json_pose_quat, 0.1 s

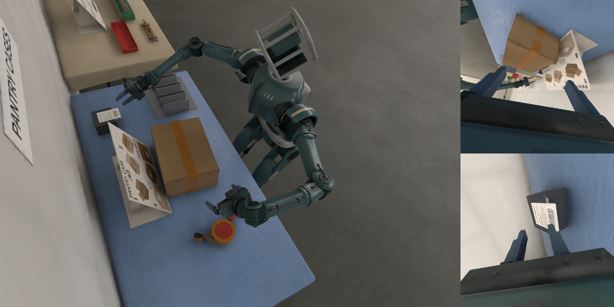R 700 -430 148, 85 0 -53, -53 -1 -85, 40. L 491 376 327, 12 -74 -66, 98 20 -3, 110. Base. Camera 758 761 1240, -34 -48 -81, -89 44 11
{"right": {"position": [0.700, -0.430, 0.148], "rotation": [0.340, -0.621, 0.617, -0.344], "gripper": 0.040}, "left": {"position": [0.491, 0.376, 0.327], "rotation": [0.307, 0.573, 0.710, -0.272], "gripper": 0.110}, "base": [0.000, 0.000, 0.000]}

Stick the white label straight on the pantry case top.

{"right": {"position": [0.694, -0.431, 0.131], "rotation": [0.340, -0.618, 0.617, -0.347]}, "left": {"position": [0.491, 0.376, 0.328]}}
